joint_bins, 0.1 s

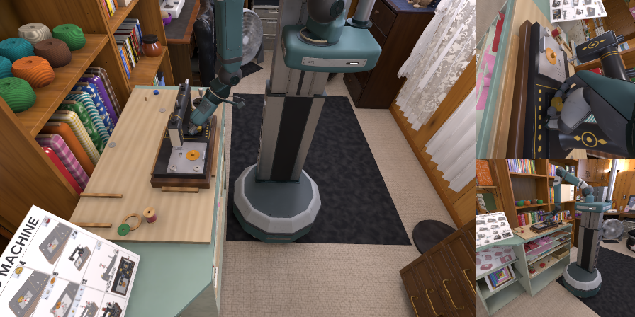R joints 64 51 129 -42 -31, 248 -406 951, -22 -26 -94, 77 -64 0, 12, tips 18 27 106, 19 63 107, 6 45 69. Torso joints 837. Base. Camera 954 -257 1606, -66 0 -75, -2 100 2

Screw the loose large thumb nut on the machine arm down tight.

128 128 128 128 128 46 124 128 128 132 127 128 128 128 128 128 128 128 128
